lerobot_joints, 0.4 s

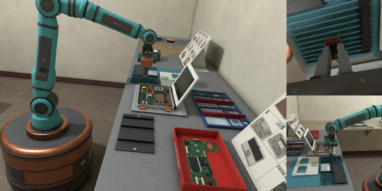R joints -77 4 104 0 72 97, 203 610 47, 0 1 -100, 35 94 0, 13. Camera 1367 155 478, -84 33 -43, 32 94 9
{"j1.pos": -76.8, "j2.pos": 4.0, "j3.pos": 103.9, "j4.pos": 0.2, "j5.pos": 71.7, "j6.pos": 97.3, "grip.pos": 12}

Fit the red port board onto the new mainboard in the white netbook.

{"j1.pos": -66.4, "j2.pos": 3.7, "j3.pos": 103.7, "j4.pos": 0.0, "j5.pos": 72.1, "j6.pos": 87.0, "grip.pos": 8}
